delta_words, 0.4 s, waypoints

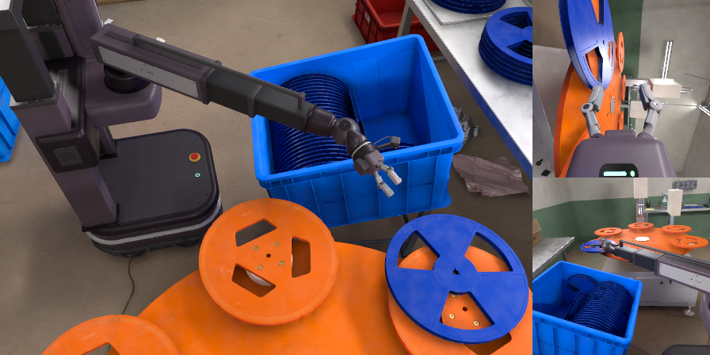R 308 941 679, 55 14 -83, 8 -99 -11, 50. Camera 1809, -1 80 60, 100 1 0

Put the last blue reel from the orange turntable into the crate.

R down 48 tipaway 0
